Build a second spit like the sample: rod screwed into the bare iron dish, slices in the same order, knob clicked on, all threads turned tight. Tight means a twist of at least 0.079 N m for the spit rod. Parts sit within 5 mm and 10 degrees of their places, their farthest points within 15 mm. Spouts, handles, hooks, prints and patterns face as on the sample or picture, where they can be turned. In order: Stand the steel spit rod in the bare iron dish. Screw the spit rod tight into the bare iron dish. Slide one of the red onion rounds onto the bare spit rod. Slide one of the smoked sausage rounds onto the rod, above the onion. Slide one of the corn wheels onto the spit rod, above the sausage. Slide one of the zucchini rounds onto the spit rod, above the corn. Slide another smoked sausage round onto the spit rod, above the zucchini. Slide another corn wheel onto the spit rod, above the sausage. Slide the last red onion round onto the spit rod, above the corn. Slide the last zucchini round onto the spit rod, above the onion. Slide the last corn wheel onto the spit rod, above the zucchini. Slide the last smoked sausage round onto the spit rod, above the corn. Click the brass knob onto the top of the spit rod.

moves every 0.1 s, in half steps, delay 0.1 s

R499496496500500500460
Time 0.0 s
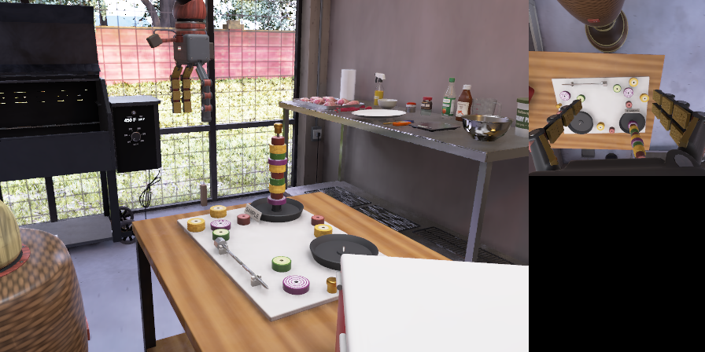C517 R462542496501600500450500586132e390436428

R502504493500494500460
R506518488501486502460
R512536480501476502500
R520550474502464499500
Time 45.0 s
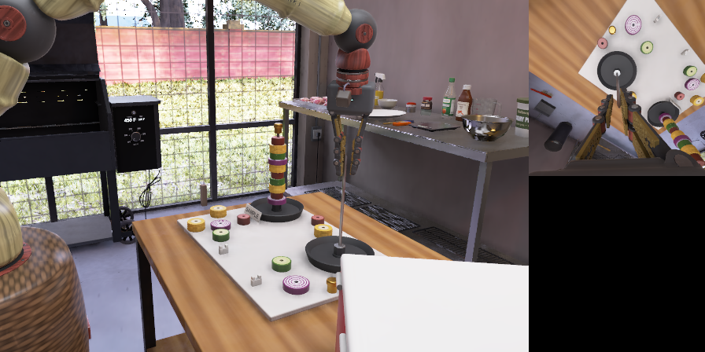C517 R547564479503599512402500522015e449464439

R493496498502424499500
R496496501500460500500
R497496500500484500500
hold
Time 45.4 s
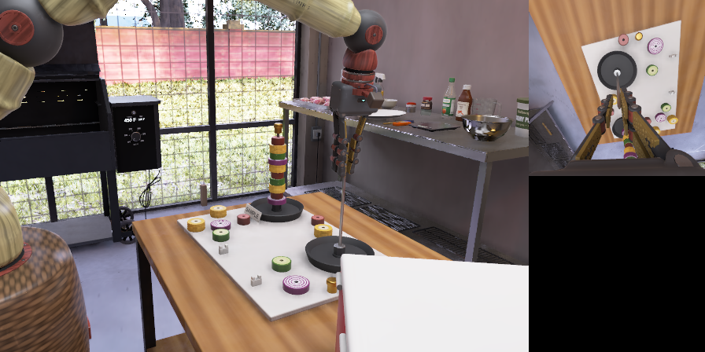C517 R546564479495599512406500467014e452467439

hold
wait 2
R499494498500500500497
Re511500507
hold
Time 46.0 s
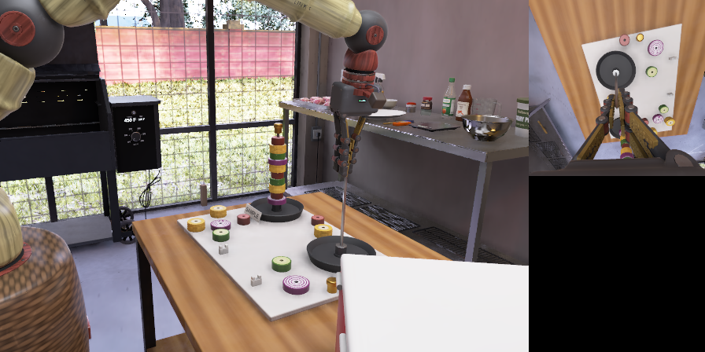C517 R546564479495599512407499464007e453467439

hold
hold
R500496500500526497500
R502496499499554498500
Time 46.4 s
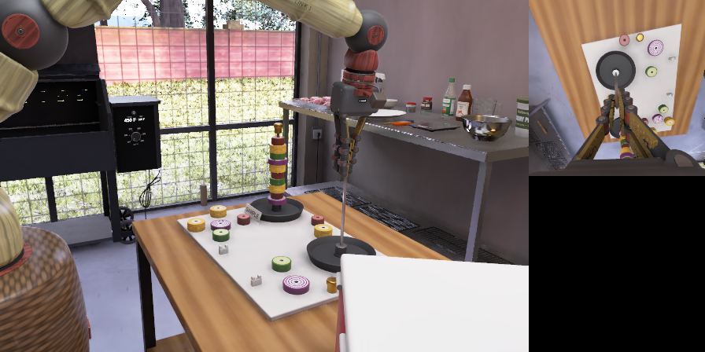C517 R546564479494599512407499464006e453467439

R503496498499582498500
R505496496500602500500
R503496495498612501500
R503496495498614501500
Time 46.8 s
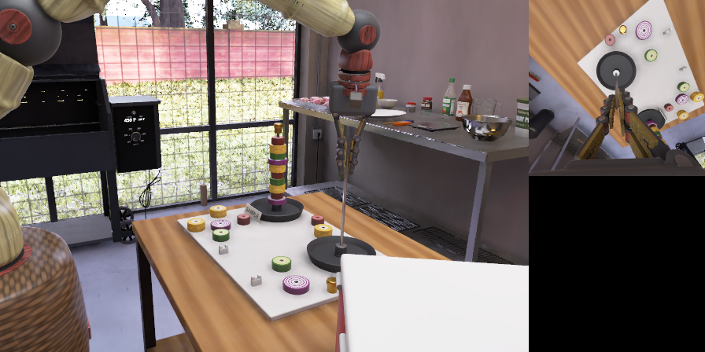C517 R547564478503599513402500519007e449464438

R502496493498614501500
R501496492498612501500
R498496491498612501506
R497496490498614501500
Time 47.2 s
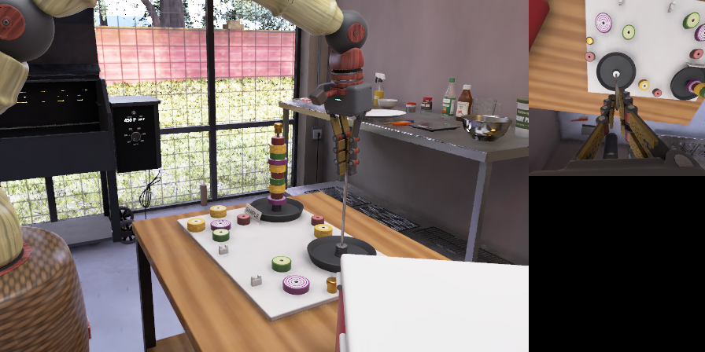C517 R548564478511599507448500585007e446461439

R497496490498614501500
R496496488498614501500
R494496492500612500500
R491496492500612500500
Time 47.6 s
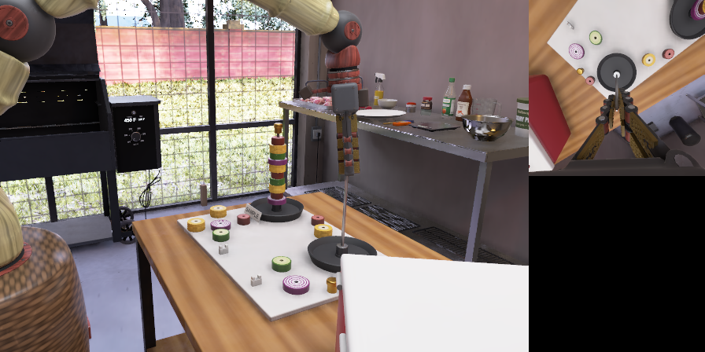C517 R548564476512599497528500596007e446462442

R491496495500612500500
R491496495498614501500
R490496497498614501500
R490496497498612501500
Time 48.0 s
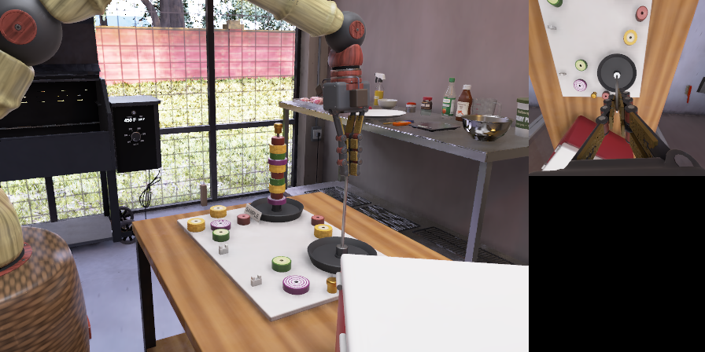C517 R547564475506599489590500544006e449465444

R489496499500612500500
R488496501500612500500
R490498503499612498500
R495496507499606498500
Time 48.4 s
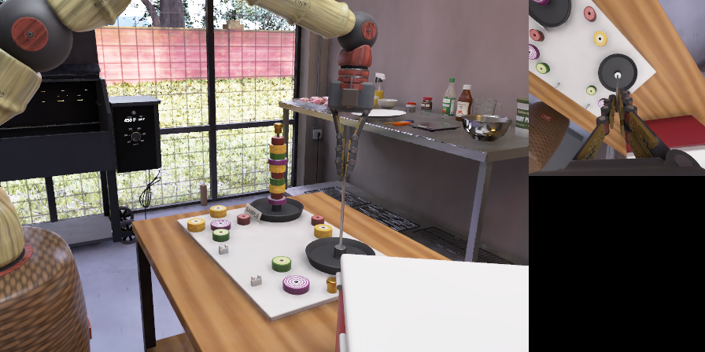C517 R545564475494599488593501463006e453470445

R497496505500576497500
R495498504500542497500
hold
R495498504499504498500
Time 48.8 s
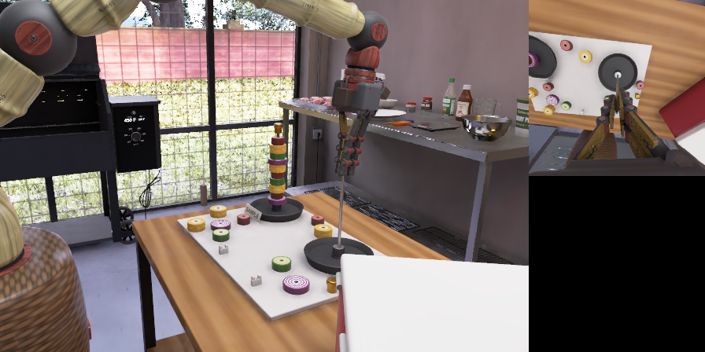C517 R545564476489599493559501419006e456472444

hold
hold
R495498504500498497516
hold
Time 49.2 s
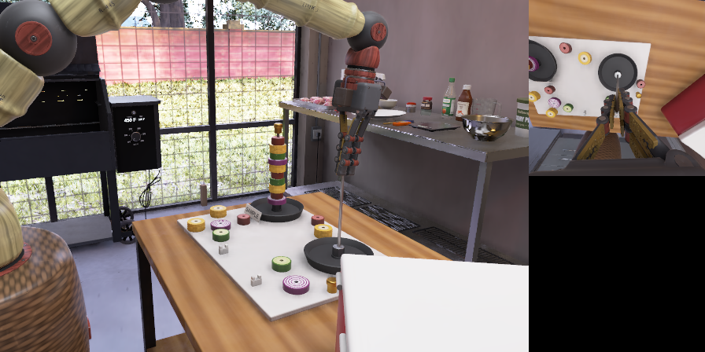C517 R545564476489599493557501418005e456472445

hold
hold
hold
hold
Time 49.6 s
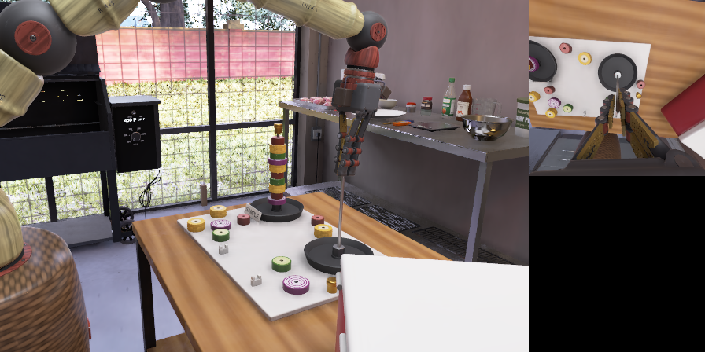C517 R545564476489599493557501418011e456472445

R496496498500500500500
hold
R499496498500500500520
hold
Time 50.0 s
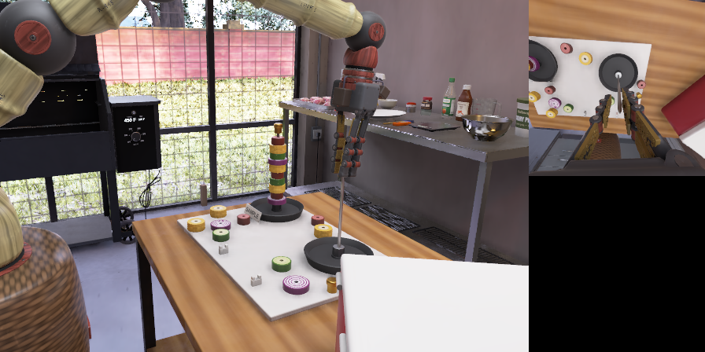C517 R544564476489599493557500418022e455471445

hold
hold
hold
hold
